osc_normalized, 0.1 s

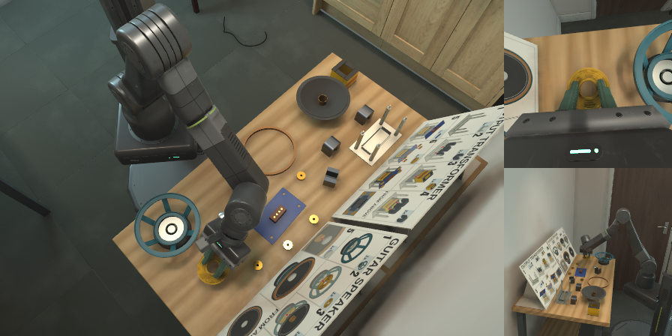R 563 194 57, 36 -43 -83, -77 -64 0, 33. Camera 747 310 996, -42 0 -91, 7 100 -4

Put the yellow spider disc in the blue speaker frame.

[-0.040, -0.033, 0.131, 0.003, -0.006, 0.032, 0.47]
